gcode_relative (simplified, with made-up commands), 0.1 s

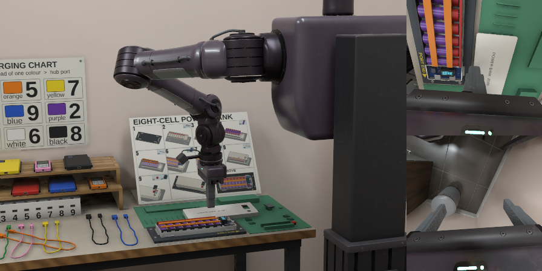R 559 -332 174, 0 0 -100, 90 43 0, 110. L 409 211 57, 4 0 -100, 100 0 4, 0. Base. Camera -1245 680 576, 95 -26 -18, -26 -96 -1

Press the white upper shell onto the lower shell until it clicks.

T1 G91 G1 X-0.3 Y0.5 Z0.3
T2 G91 G1 X4.6 Y-5.8 Z3.3 A-0.2 B-0.5 C0.0 S40.0
